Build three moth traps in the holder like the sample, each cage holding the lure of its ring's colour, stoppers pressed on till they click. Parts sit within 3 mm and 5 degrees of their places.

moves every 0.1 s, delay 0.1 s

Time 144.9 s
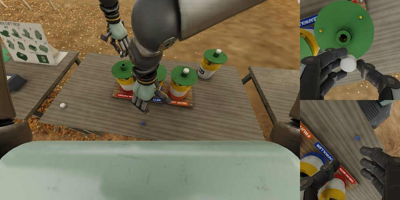C561 R498597300499600500436500423035t500473645i523526647m500526646r477526647e568497304 L463590375500600501414500550024t500519645i523487645m500477648r477489645e426508310 E500560

B491495505
R499500502500500500500
hold
R499500499
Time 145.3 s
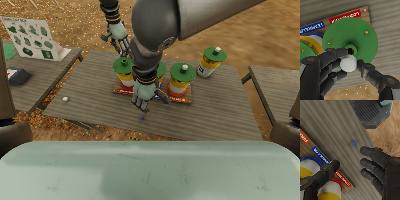C561 R498597300499600500436500423035t500473645i523526647m500526646r477526647e569497304 L463591376500600500414500550024t500519645i523487645m500477648r477489645e427508310 E500560

hold
hold
hold
Lt500493498m500514495
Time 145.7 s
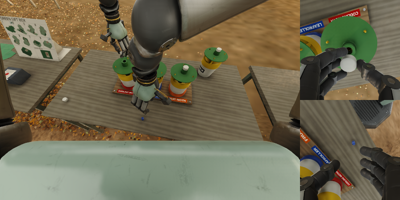C561 R498597299499600500436500423035t500473645i523526647m500526646r477526647e569497303 L463591374500600500414500550024t500519645i523487645m500477648r477489645e427508309 E500560

hold
hold
hold
L500500497
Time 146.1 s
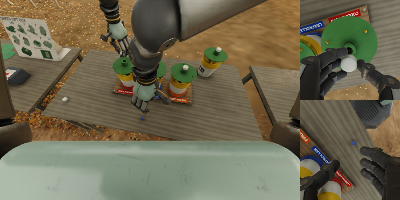C561 R498597299499600500436500423035t500473645i523526647m500526646r477526647e569497303 L463591375500600500414500550024t500520645i523487645m500478648r477489645e427508309 E500560

L500502497499500499500
L499504498497500499500
L499505499
L501505498499500500500
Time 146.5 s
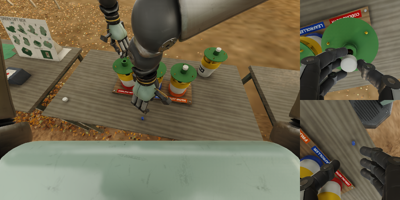C561 R498597299499600500436500423035t500473645i523526647m500526646r477526647e569497303 L463592374501600498414502550024t500520645i523487645m500478648r477489645e427509310 E500560

L501504498
L500504498
L500504498
L500504498
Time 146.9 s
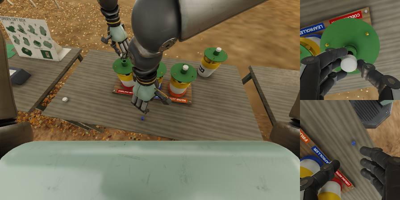C561 R498597299499600500436500423035t500473645i523526647m500526646r477526647e569497303 L462594374501600497414502550024t500520645i523487645m500478648r477489645e427510310 E500560

L500504499
L500504499
L501504499
L501504498
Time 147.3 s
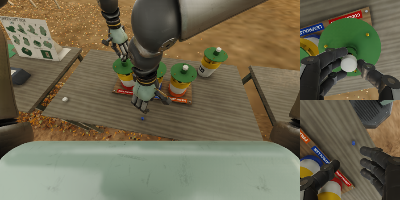C561 R498597299499600500436500423035t500473645i523526647m500526646r477526647e569497303 L462597374501600497414502550024t500520645i523487645m500478648r477489645e426511311 E500560

L500504498
L500504498
L500505499
L500504499
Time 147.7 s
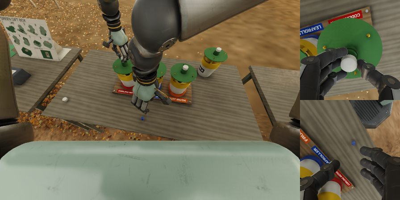C561 R498597299499600500436500423035t500473645i523526647m500526646r477526647e569497303 L463599374501600497414502550024t500520645i523487645m500478648r477489645e426512311 E500560

L500504499
hold
L500500499
L500500499
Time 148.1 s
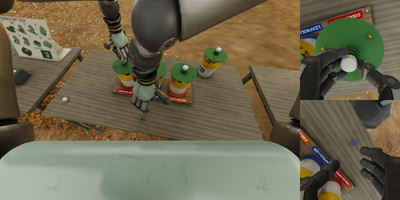C561 R498597299499600500436500423035t500473645i523526647m500526646r477526647e569497303 L462601374501600497414502550024t500520645i523487645m500478648r477489645e425513311 E500560

L500501499
L500501499
hold
Lm500512496
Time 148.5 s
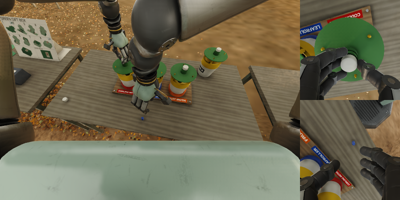C561 R498597299499600500436500423035t500473645i523526647m500526646r477526647e569497303 L462601374501600497414502550024t500520645i523487645m500478647r477489645e425514312 E500560

hold
Lt500493498m500510497
Lt500497499m500505499
L500499499t500501500m500500501
Li500499500m500499500r500499500
L501499499t500501500i500498500r500498500
Lt500501500m500500499
Lt500503500i500497500m500498500r500497500
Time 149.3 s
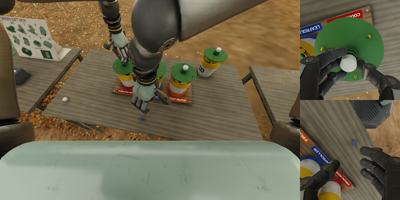C561 R498597299499600500436500423035t500473645i523526647m500526646r477526647e569497303 L462601374501600497414502550028t500521645i523486645m500476648r477488645e425514312 E500560

L501494498t500507500i500493501m500495500r500492501
L501488498501500500500t500508500i500490501m500494499r500488501
L501486498502500500500t500506500i500491501m500496499r500489501
L501488498502500501500t500497500i500499501m500504499r500500501
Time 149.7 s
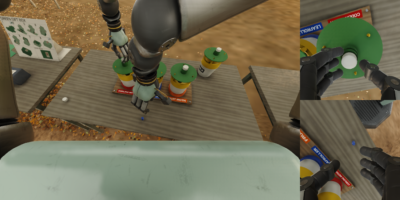C561 R498597299499600500436500423035t500473645i523526647m500526646r477526647e569497303 L463598374501600498414502550038t500527645i523478646m500471647r477479646e425512311 E500560

L501492498t500494500i500504501
L501496498501500500500i500504501r500504501
Lt500494500i500505500m500505500r500505500
Lt500494500i500506500m500505500r500505500
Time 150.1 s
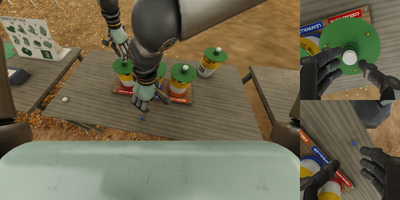C561 R498597299499600500436500423035t500473645i523526647m500526646r477526647e569497303 L463595374500600500414500550030t500523645i523480647m500476647r477480647e425511310 E500560

Lt500494500i500506500m500505500r500506500
Lt500494500i500506500m500505500r500505500
L501499499t500494500i500506500m500505500r500505500
Lt500494500i500506500m500505500r500506500
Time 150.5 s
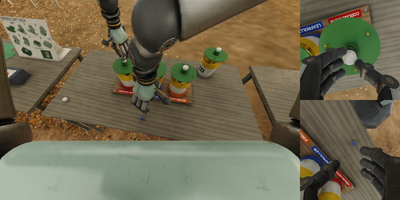C561 R498597299499600500436500423035t500473645i523526647m500526646r477526647e569497303 L463595374501600500414500550018t500517645i523486647m500481647r477486647e424511310 E500560

Lt500494500i500506500m500505500r500506500
Lt500494500i500506500m500505500r500506500
Lt500494500i500505500m500505500r500506500
L500502498t500495500m500505500
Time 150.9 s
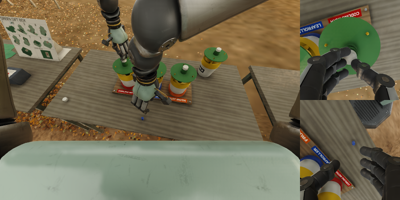C561 R498597299499600500436500423035t500473645i523526647m500526646r477526647e569497303 L463595374501600500414500550006t500510645i523493647m500487647r477493647e425511310 E500560

L501505499m500505500
L501506499m500505500
L500506499500500501500m500506500
L500508498t500497499i500502499m500501499r500501499
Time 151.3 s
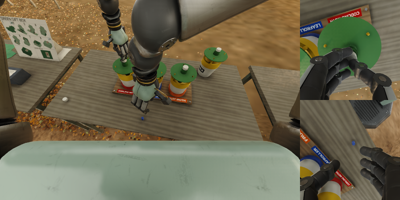C561 R498597299499600500436500423035t500473645i523526647m500526646r477526647e569497303 L463597374500600500414500550000t500507645i523495647m500491647r477496647e424511310 E500560

L500511499t500495498i500503499m500502499r500502499
L500514499t500492496i500504498m500503498r500503498
L500515499t500490495i500504498m500505498r500504498
L500515499
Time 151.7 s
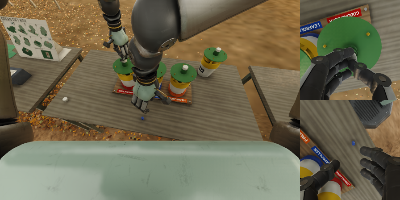C561 R498597300499600500436500423035t500473645i523526647m500526646r477526647e569497304 L463598375500600501413499550000t500504644i523498646m500491646r477498646e425512312 E500560

Li500502499m500506499
L500511498
L500507498
L500503498
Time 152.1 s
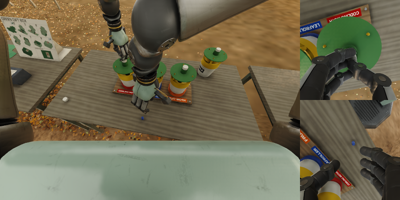C561 R498597300499600500436500423035t500473645i523526647m500526646r477526647e569497304 L463598375500600501413500550000t500504643i523500645m500490645r477500645e425512312 E500560

L500499498
L500495498
L501492498
L501492498
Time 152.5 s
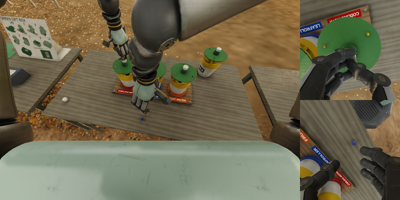C561 R498597299499600500436500423035t500473645i523526647m500526646r477526647e569497303 L463596374500600500414500550000t500503643i523501645m500490647r477500645e425511310 E500560

hold
hold
hold
L500495499
L500490499t500496498i500499500m500505498r500499500
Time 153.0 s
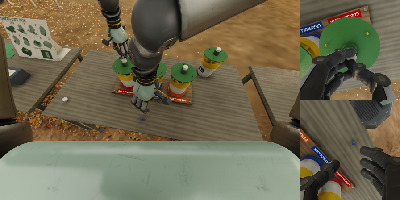C561 R498597299499600500436500423035t500473645i523526647m500526646r477526647e569497303 L463595374500600500414500550000t500503643i523501645m500490647r477500645e425511310 E500560

L500488499t500504500i500492502m500499499r500492502
L500489499t500519502i500479503m500488500r500479503e506495498
L499492499t500528501i500476501m500482500r500478501e505494497
L498496500500500499500t500525501i500478500m500482500r500478500e503495498
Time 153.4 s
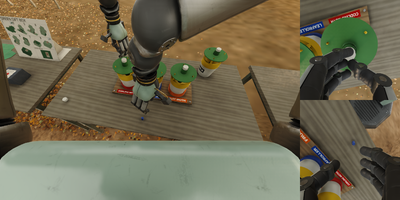C561 R498597299499600500436500423035t500473645i523526647m500526646r477526647e569497303 L463591374500600500414500550002t500507644i523493646m500487646r477493646e426508309 E500560

L498503500t500516500i500485500m500489500r500485500e502499500
L499508499e501502501
L500509499
L501507499
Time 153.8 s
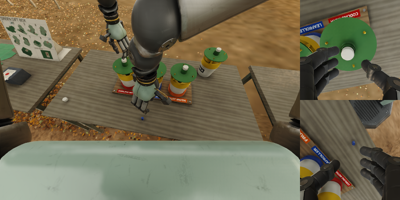C561 R498597299499600500436500423035t500473645i523526647m500526646r477526647e569497303 L462592375501600500414501550042t500530645i523472647m500471647r477472647e426507308 E500560

L501504498
hold
hold
hold
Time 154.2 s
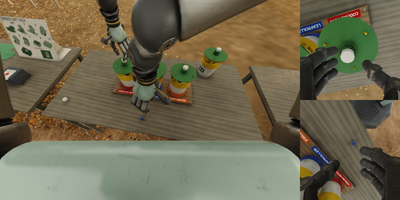C561 R498597299499600500436500423035t500473645i523526647m500526646r477526647e569497303 L462594375501600500414501550044t500532645i523470647m500470647r477471647e426508309 E500560

L501502498
L502506498501500501500
L502509498
L501509499t500498500i500502500m500502500r500502500
L500509499t500495500i500506500m500505500r500505500
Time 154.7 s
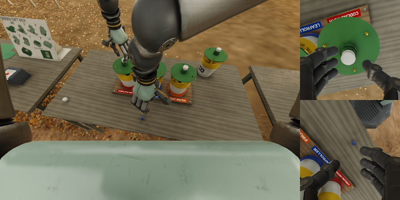C561 R498597299499600500436500423035t500473645i523526647m500526646r477526647e569497303 L462597374500600501414499550044t500532645i523470647m500470647r477471647e426509309 E500560

L500509499t500491500i500509500m500509500r500509500
L500507498t500489500i500511500m500511500r500511500
L501504498t500488500i500511500m500512500r500512500
L500502499t500499500i500500499m500500499r500499500
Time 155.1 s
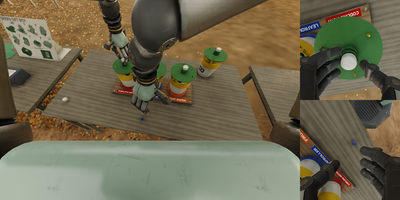C561 R498597299499600500436500423035t500473645i523526647m500526646r477526647e569497303 L462601374500600501414500550030t500525645i523478647m500477647r477478647e425511310 E500560

Lt500498498i500498499m500500499r500498499
Lt500495497i500499499m500502498r500498499
Lt500494497m500504499r500501499
Lt500492498i500504499m500507499r500504499
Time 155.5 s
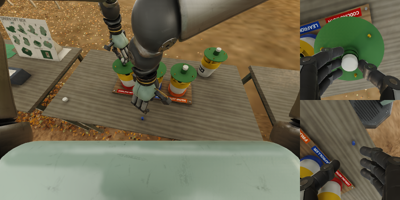C561 R498597299499600500436500423035t500473645i523526647m500526646r477526647e569497303 L462601374500600501414500550026t500522644i523480646m500478646r477480646e425511310 E500560

Lt500493498
Lm500508498
Li500502500m500509498r500502500
Li500502500
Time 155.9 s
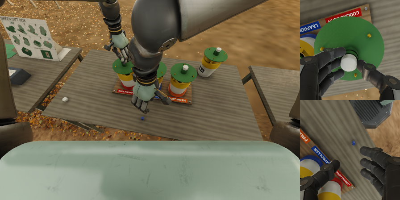C561 R498597299499600500436500423035t500473645i523526647m500526646r477526647e569497303 L462601374500600501414500550025t500520644i523484645m500477647r477483645e425511310 E500560

hold
L502499498r500501500
L503499497
hold
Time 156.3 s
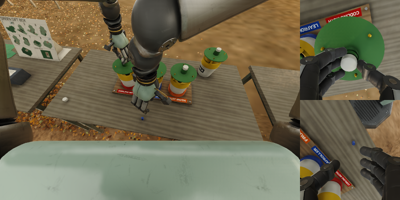C561 R498597299499600500436500423035t500473645i523526647m500526646r477526647e569497303 L463601374500600501414500550024t500520644i523485645m500478647r477485645e425511310 E500560

hold
L500500499
hold
L500500499
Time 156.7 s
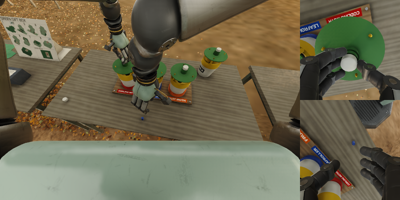C561 R498597299499600500436500423035t500473645i523526647m500526646r477526647e569497303 L463601374500600501414500550024t500520644i523486645m500478647r477485645e425511310 E500560

Lt500495499m500507498
L500499499t500498500m500503500
R500501499 Lt500501500m500499500
R499506499 L500498499i500499500r500499500
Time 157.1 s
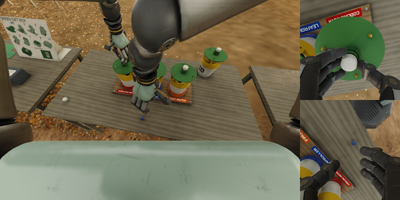C561 R498597299499600500436500423035t500473645i523526647m500526646r477526647e569497303 L463601374500600501414500550025t500520644i523486645m500477647r477485645e425511310 E500560

R497513500 Lt500501500i500498500m500499500r500498500
R495523501 L500499499t500501500m500499500
R493531501 L500498499t500503500i500496500m500497500r500496500
R491539502 L500493499t500507500i500490501m500494500r500490501
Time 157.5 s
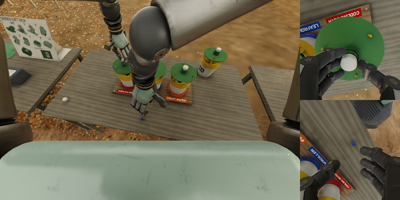C561 R497605300500600500436500423035t500473645i523526647m500526646r477526647e566500306 L463601374500600501414499550028t500522644i523484645m500476647r477484645e425511310 E500560

R490544503e477526516 L499485498t500508500i500489501r500489501
R490546502e476527515 L494477496i500491501m500497499r500491501
R491545501 L486473493t500502501i500497501m500502500r500497501
R492538501 L471480489t500503500i500496500m500499499r500496500
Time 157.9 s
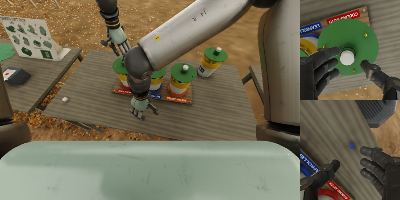C561 R492624301500600500436500423035t500473645i523526647m500526646r477526647e556511312 L460594373500600501414499550040t500529644i523474646m500471647r477473646e424508308 E500560

R494529501 L458494485t500505500i500495500m500497500r500495500
R495520501 L451505483e463499484
R497513500 L451511483t500503500
L454516483
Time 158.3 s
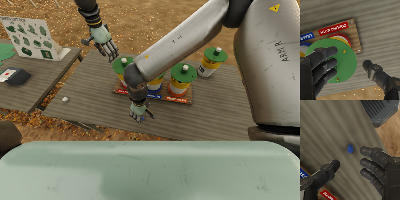C561 R490636302500600500436500423035t500473645i523526647m500526646r477526647e549521317 L442592368500600501414500550046t500533645i523469646m500469647r477469646e411505301 E500560

L454519483
R501499499 L456520484
L455521484
L456521484
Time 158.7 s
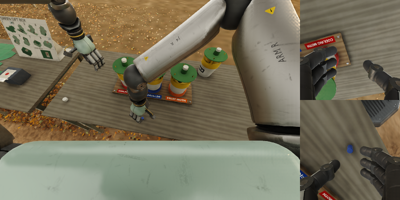C561 R489637302499600500436500423035t500473645i523526647m500526646r477526647e549522317 L422601361500600501414500550047t500533645i523469646m500468647r477468646e395509294 E500560

L456523484e471521486
L456523484500500500500
L457523484e475525487
L457523485
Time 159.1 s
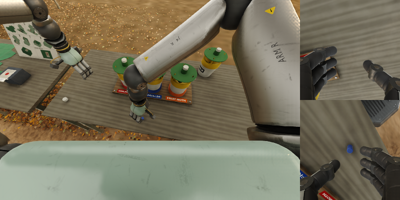C561 R489637302499600500436500423035t500473645i523526647m500526646r477526647e549522317 L402611354501600501414500550047t500533645i523468646m500468647r477468646e382517286 E500560

L457524485
L457524484e481524485
L457523484e483525486
L456524484e485525487
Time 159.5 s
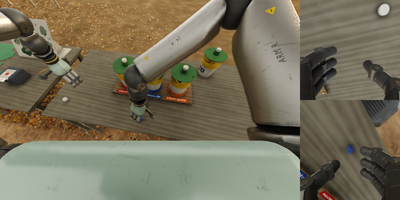C561 R490637302499600500436500423035t500473645i523526647m500526646r477526647e549522317 L383622348501600501414500550047t500533645i523468646m500468647r477468646e372527279 E500560

L457523485e487523487
L458523485e490522490
L459522485e492520491
L466518487e494518493
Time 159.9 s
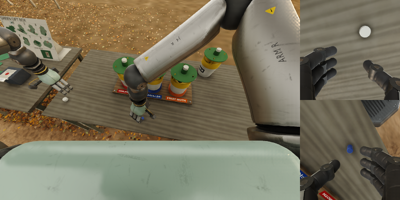C561 R490637302499600500436500423035t500473645i523526647m500526646r477526647e549522317 L364633342501600501414500550047t500533645i523468646m500468647r477468646e366538272 E500560

L473514489e497512497
L482509492e499508500
L489505495
hold
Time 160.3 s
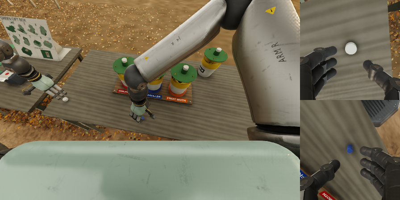C561 R490637302499600500436500423035t500473645i523526647m500526646r477526647e550522317 L353640338501600501414500550047t500533645i523468646m500468647r477468646e363543269 E500560

L500499498
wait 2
L501499499
hold
R501503499 L501502499499500500500
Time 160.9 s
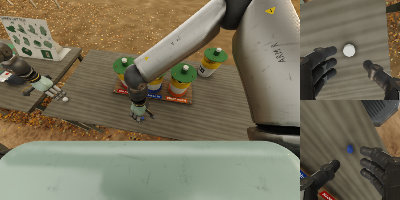C561 R490637302499600500436500423035t500473645i523526647m500526646r477526647e549522317 L352640338500600501414500550047t500533645i523468646m500468647r477468646e363544268 E500560

R502508499 L501507499
R502516499 L501515499
R501523499e490515503 L501521500e502512507
R500525499t500503500i500496500m500497500r500497500 L501523500t500497500i500503500m500504500r500503500
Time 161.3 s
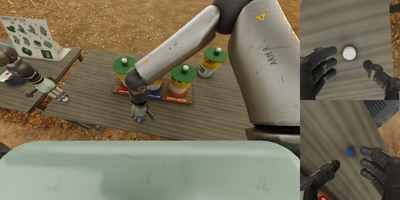C561 R490643302499600500436500424035t500473645i523526647m500526646r477526647e548525318 L352645338500600500414500550047t500533645i523468646m500468647r477468646e363545270 E500560

R501522499t500507500i500493500m500494500r500493500 L500521499t500494500i500507500m500507500r500507500
R501516499t500510500i500490500m500491500r500490500 L501515499t500490500i500510500m500510500r500510500
R501510499t500512500i500489500m500489500r500489500 L502509498t500489500i500511500m500511500r500511500e501508503
R501505499t500511500i500493500m500489500r500490500 L501504498t500489500i500511500m500512500r500512500e502507502
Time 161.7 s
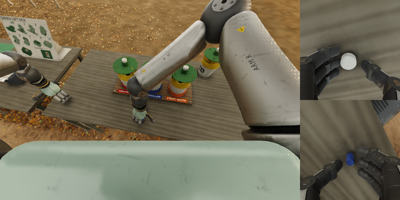C561 R490651302499600500436500423023t500479645i523519647m500520646r477519647e546532319 L352654338500600500414500550034t500527645i523476646m500476647r477475647e364549272 E500560

R501501499t500503499i500498499m500499500r500498499 Lt500489500i500510500m500506500r500510500
Rt500506498i500497499m500498499r500497499 Lt500502500i500505500m500500499r500505500
Rt500508496i500495498m500496497r500497498 Lt500499500i500499500m500504499r500500499
Rm500494498 Lt500496498i500499499m500507498r500500499
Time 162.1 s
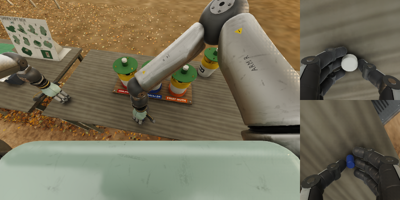C561 R490652302499600500436500423013t500486644i523513646m500516647r477513646e545533320 L352654338500600500414500550026t500522645i523485646m500478647r477485647e364551272 E500560

Ri500496499m500493498r500497499 Lt500490497i500502499m500508498r500502499
R501497499m500492498 Lt500489496m500508498r500503499
R501492499t500504499 Li500503499
R501484500 Lt500491497m500510497
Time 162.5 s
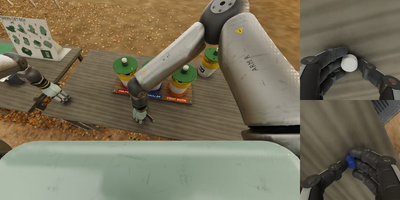C561 R490651302499600500436500423011t500488643i523509645m500517647r477510645e545533320 L352654338500600500414500550024t500520644i523486646m500478648r477487645e364551272 E500560

R501475502t500505499m500491497 Lm500511497r500501500
R502467506r500499500
R505458513e514469491
R507454520t500506498i500499500
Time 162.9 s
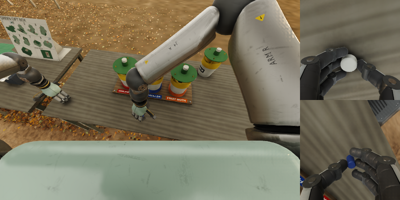C561 R491639305499600500436500423011t500487644i523509645m500516647r477509645e549526318 L352654338500600500414500550024t500520644i523487645m500478648r477488645e364551272 E500560

R508455526m500491497
R509457532r500499500
R510460535500500499500
R511463537
